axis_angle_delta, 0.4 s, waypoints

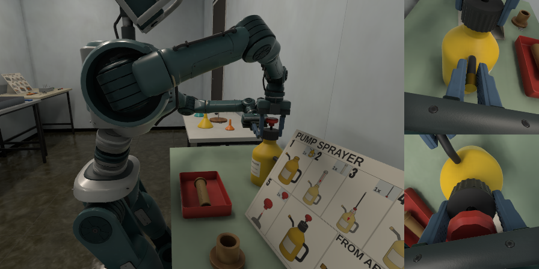R 508 65 201, -1 -1 -100, 97 -24 0, 57. L 510 157 165, -2 -91 -42, -100 2 0, 16. Base. Camera 132 -750 448, 14 95 -29, 99 -14 1

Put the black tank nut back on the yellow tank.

right position: 0.0 0.0 0.0; rotation: 0.43 -0.01 0.90 1.1; gripper: 6.7
left position: 0.0 -0.1 0.0; rotation: -0.19 -0.48 0.86 0.3; gripper: 0.7
base: 0.0 0.0 0.0
